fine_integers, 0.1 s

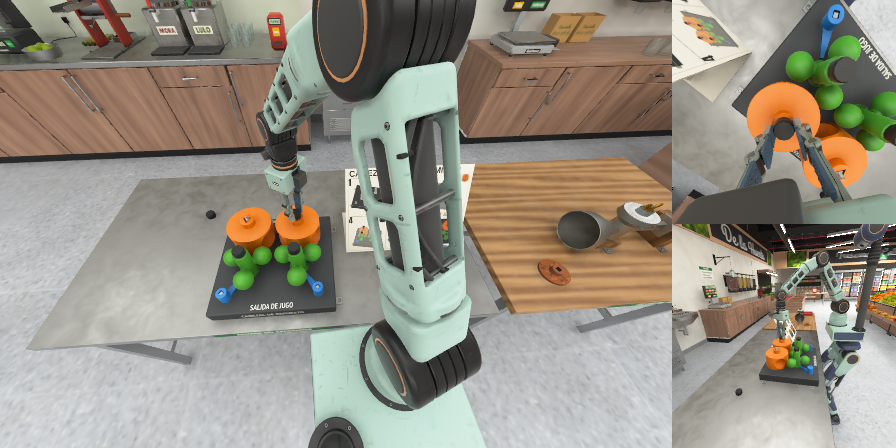R 462 193 141, 0 1 -100, -82 58 0, 33. Base. Camera -7 125 672, 60 -8 -80, -13 -99 0
46241,19313,14103,-14373,27837,136,3339,0,0,0

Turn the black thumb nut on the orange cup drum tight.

46336,19305,14007,-14472,27785,138,4760,-3,1,0
